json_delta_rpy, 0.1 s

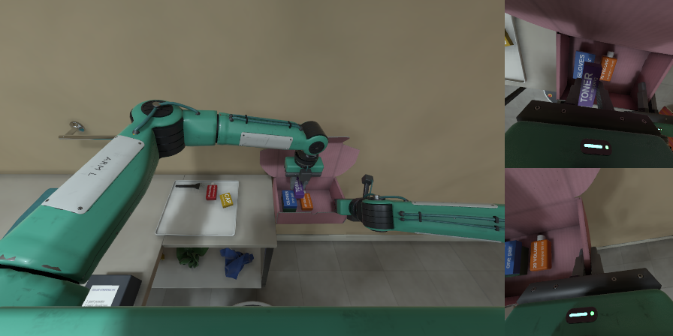R 516 -333 84, 66 0 -75, 0 -100 0, 9. L 535 -162 162, 0 0 -100, 0 -100 0, 29. Base. Head 0 47. Camera 136 -3 684, 68 0 -73, 0 -100 0

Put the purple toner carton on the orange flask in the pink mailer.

{"right": {"grip": 0.00}, "left": {"position": {"x": 1.7, "y": -13.5, "z": -1.7}, "grip": 0.18}}
